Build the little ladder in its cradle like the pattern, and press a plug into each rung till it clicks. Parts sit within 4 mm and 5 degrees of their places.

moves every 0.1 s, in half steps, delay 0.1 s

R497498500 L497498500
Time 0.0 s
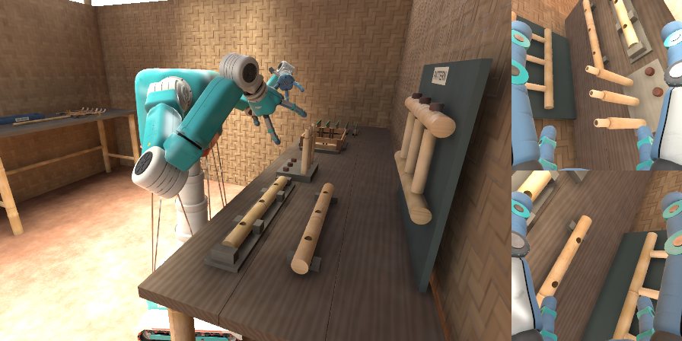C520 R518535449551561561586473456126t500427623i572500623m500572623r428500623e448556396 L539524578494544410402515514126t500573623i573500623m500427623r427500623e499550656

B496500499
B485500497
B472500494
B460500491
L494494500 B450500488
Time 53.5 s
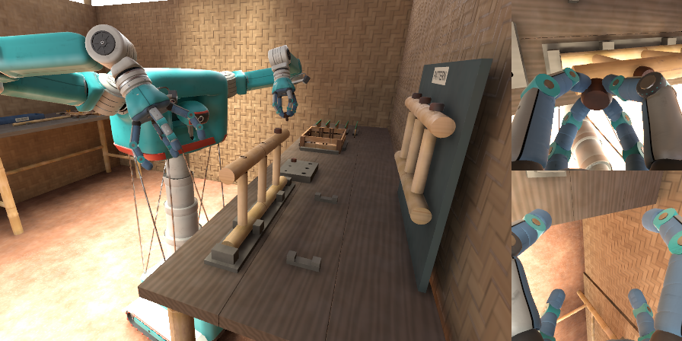C520 R461539381552583480529461413100t500444623i557500623m500557623r443500623e362502395 L530538501512590458536457417019t500516622i516500622m500484622r484500622e547505590

L458500406507500501500e493486381
L459502405519500506500
L459502408529500510500
L461504409535500509500
L461504409533500508500
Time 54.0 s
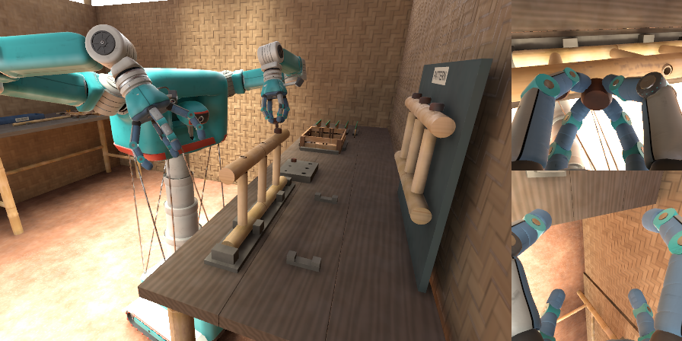C520 R461539381552583479529461413100t500444623i557500623m500557623r443500623e362502395 L518539474508595468537468413019t500516622i516500622m500484622r484500622e543502556

L462504410532500509500
L465502418529500510500
L474502439522500506500
L481500459514500502500
L492498479507498501500
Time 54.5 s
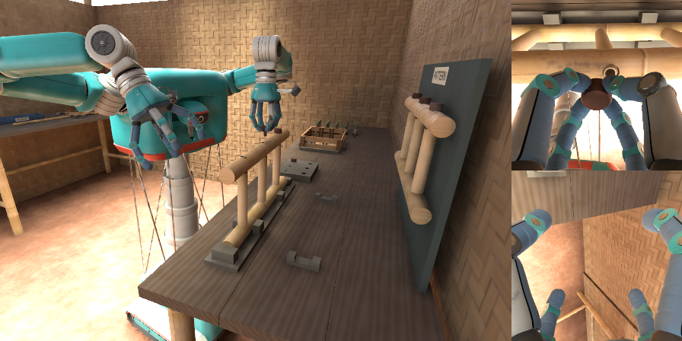C520 R461539381552583479529461413100t500444623i557500623m500557623r443500623e362502395 L509541453500600497538497408019t500516622i516500622m500484622r484500622e523500524

hold
hold
hold
L500506500
L500516500
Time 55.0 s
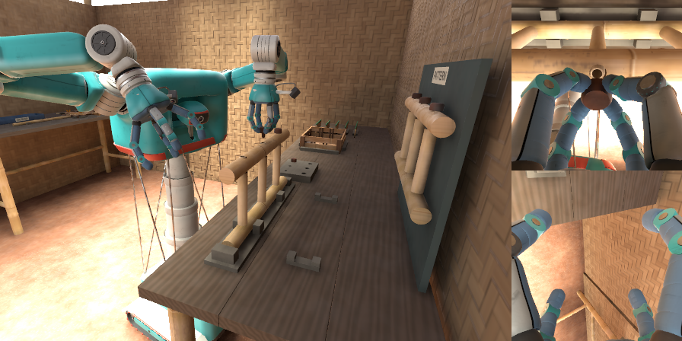C520 R461539381552583480529461413100t500444623i557500623m500557623r443500623e362502395 L508541450499600500539501408019t500516622i516500622m500484622r484500622e518500520

L499518501
L499514501
L499514501
L499514501
L499508501
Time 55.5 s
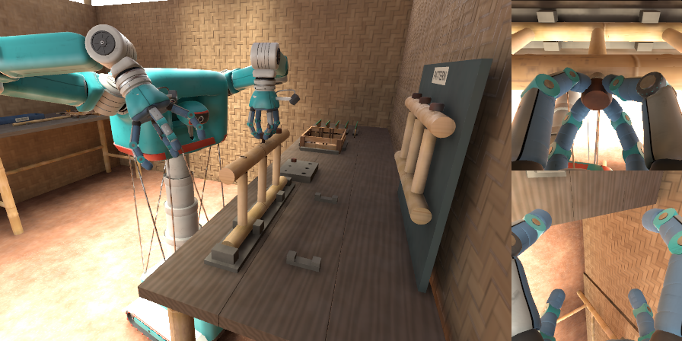C520 R461539381552583480529461413100t500444623i557500623m500557623r443500623e362502395 L508546450499600500539500408019t500516622i516500622m500484622r484500622e519502520

hold
hold
L500518500t500467472i456499452r544499452
L500530500
L499530501
